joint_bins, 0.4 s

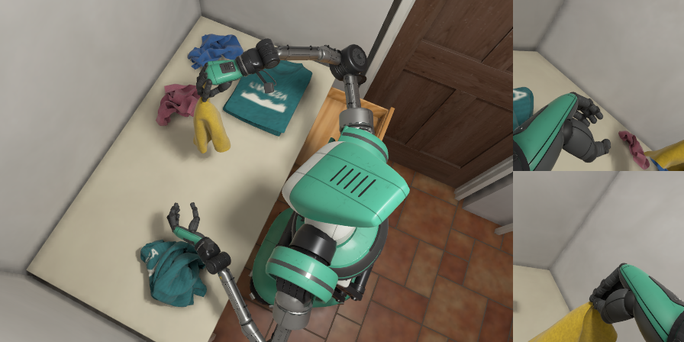R joints 113 65 -70 111 101 -46 8, 525 -115 1240, 39 42 -82, 58 57 57, 0, tips 14 45 121, 22 47 124, 3 47 126, -13 47 122, -28 49 109. L joints -12 49 0 139 9 -26 120, 480 157 981, 52 -84 -17, -85 -53 0, 37, tips 15 -21 124, 21 -73 125, 4 -73 125, -13 -73 122, -27 -76 109. Torso joints 217. Base. Camera 136 351 2187, 15 -32 -93, -89 -45 2

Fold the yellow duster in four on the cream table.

128 128 128 128 128 128 128 2 128 128 128 128 128 128 128 128 128 128 128 128 128 128 128 141 65 86 121 76 119 114 112 128 128 128 128 128 128 128 128 128 128 128 128 128 128 128 128 128 128 128
